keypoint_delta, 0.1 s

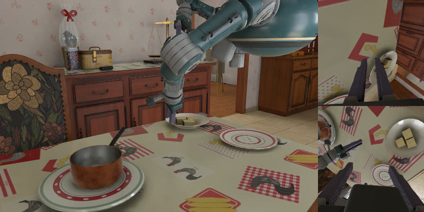R 102 50 1153, -5 92 -38, 49 36 79, 80. L 38 303 995, -3 74 67, -44 -61 66, 16. Camera 408, 0 25 97, 100 2 0

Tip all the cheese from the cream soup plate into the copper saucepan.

R500500500500500500500500500 L543527524505475519495483522
